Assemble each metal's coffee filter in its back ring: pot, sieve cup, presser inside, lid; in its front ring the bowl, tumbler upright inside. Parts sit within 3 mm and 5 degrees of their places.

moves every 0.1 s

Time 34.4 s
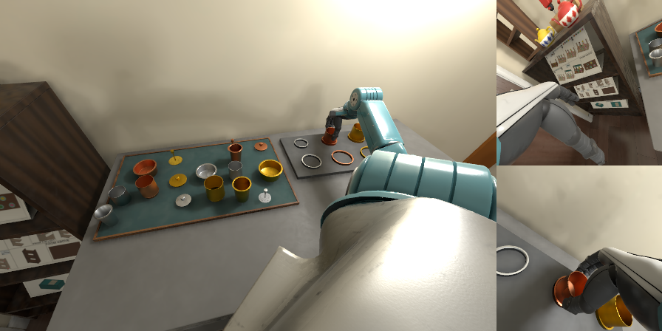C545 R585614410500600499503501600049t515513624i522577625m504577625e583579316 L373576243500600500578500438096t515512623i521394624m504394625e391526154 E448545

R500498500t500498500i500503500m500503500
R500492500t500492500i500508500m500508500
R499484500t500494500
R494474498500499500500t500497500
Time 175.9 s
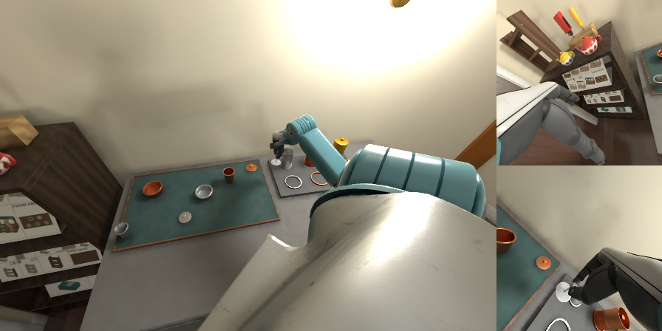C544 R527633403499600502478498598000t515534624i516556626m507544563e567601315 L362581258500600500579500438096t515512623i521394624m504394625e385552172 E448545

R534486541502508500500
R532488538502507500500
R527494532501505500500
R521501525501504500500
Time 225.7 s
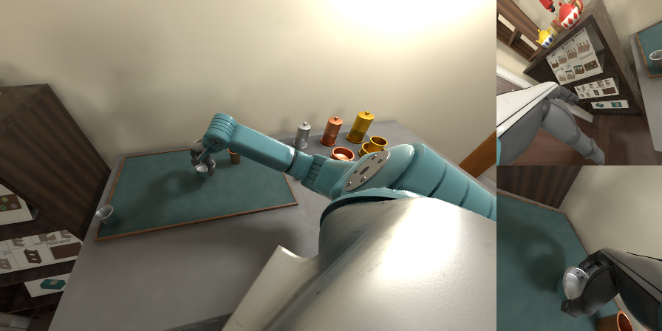C545 R464619372499600500433499574058t515509624i522582625m504581625e549591337 L376579252500600500579500438096t515512623i521394624m504394625e395565172 E448545

hold
hold
Re496505496
Re490514488
R499500499e484521481
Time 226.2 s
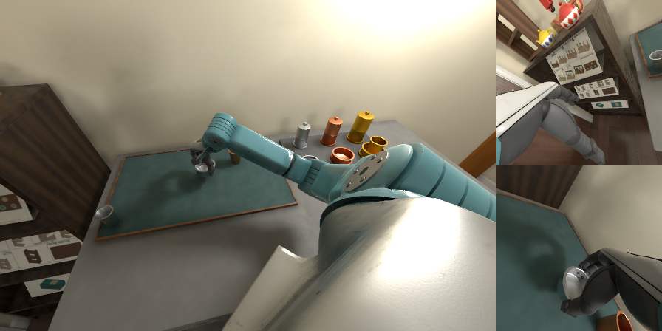C545 R464618372499600500433499574058t515509624i522582625m504581625e547594335 L376579252500600500579500438096t515512623i521394624m504394625e395565172 E448545

Re481522478
Re480520477
Re480517478
R501500500
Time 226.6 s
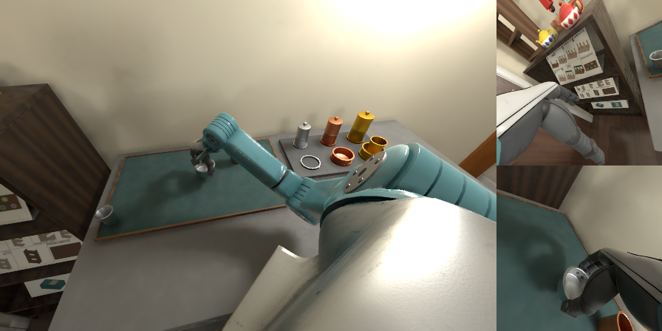C545 R464618372499600500433499574058t515509624i522582625m504581625e539602326 L376579252500600500579500438096t515512623i521394624m504394625e395565172 E448545

hold
hold
hold
R500498500
R500492500500501500500
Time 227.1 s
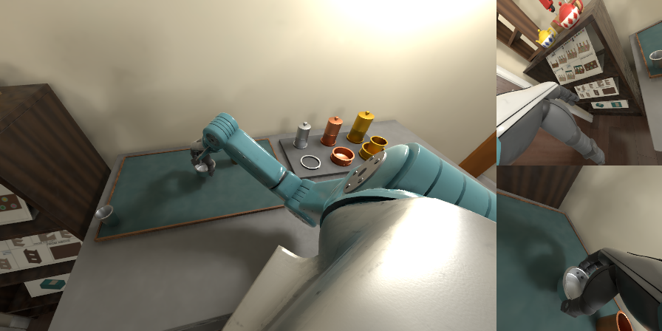C545 R464618372499600500433499574058t515509624i522582625m504581625e539602325 L376579252500600500579500438096t515512623i521394624m504394625e395565172 E448545

R502485501500502500500
R509477502500503499500
R519473503500505499500
R533475505501507500500
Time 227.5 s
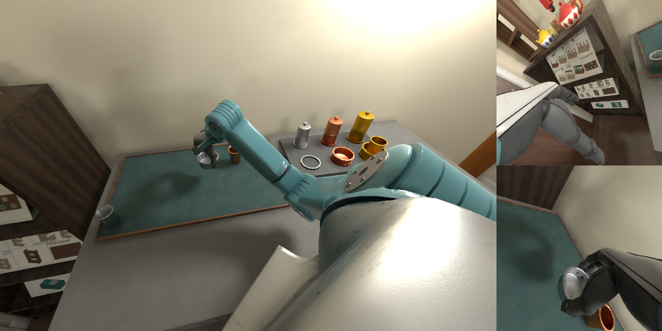C545 R469608373500600501438499578058t515509624i522582625m504581625e539600327 L376579252500600500579500438096t515512623i521394624m504394625e396565172 E448545

R545483507501509500500e524500499
R552492508500510499500e530502493
R554499509500511499500e533503490
R554503509501511499500
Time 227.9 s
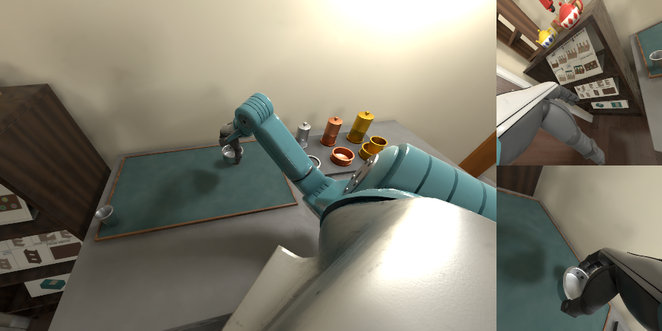C545 R491606376500600502450498586058t515509624i522582625m504581625e550601325 L376579252500600500579500438096t515512623i521394624m504394625e395565172 E448545

R554504509501511498500
R554503508501512498500
R554504508501512499500
R554504508501512499500
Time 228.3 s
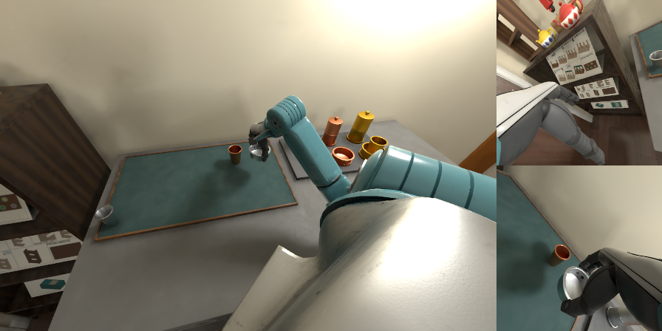C545 R513607380501600503465497594058t515509624i522582625m504581625e564602318 L376579252500600500579500438096t515512623i521394624m504394625e395565172 E448545

R554504509500512499500
R554504509500512499500t502516499
R554504509501511498500
R554504508501511498500
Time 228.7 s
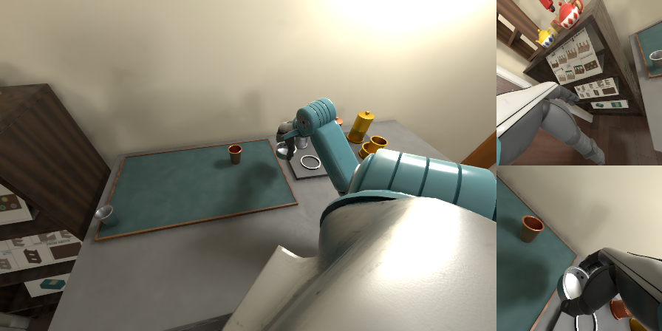C545 R533609383503600503479497598058t516509624i522582625m504581625e572602310 L376579252500600500579500438096t515512623i521394624m504394625e395565172 E448545

R553504508501510499500
R550507508501509499500
R545511508501508499500
R534517505500507499500
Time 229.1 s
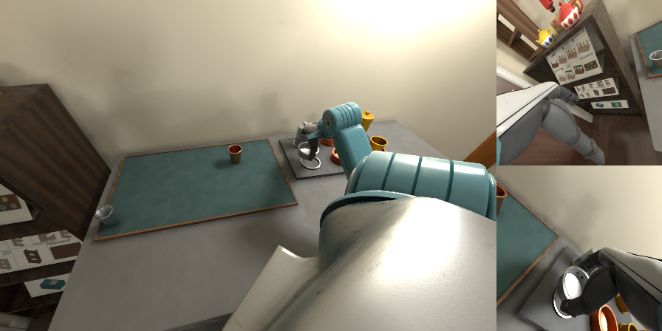C545 R556613387504600504493496600058t516508624i522582625m504581625e577602304 L376579252500600500579500438096t515512623i521394624m504394625e395565172 E448545

R521521503500505499500
R510519501500503499500
R503514500
R500508500
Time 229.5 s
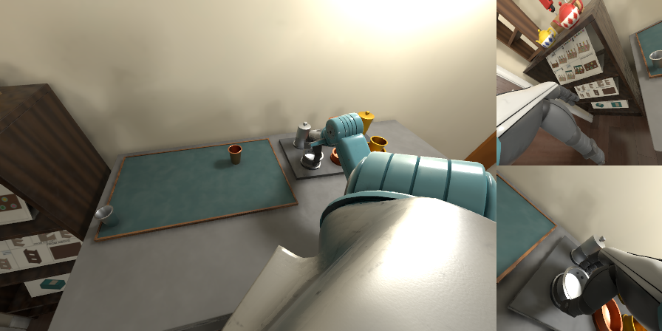C545 R560620387505600503497497600058t517508624i522582625m504581625e577603299 L376579252500600500579500438096t515512623i521394624m504394625e395565172 E448545

hold
hold
hold
R500501501
R501502502
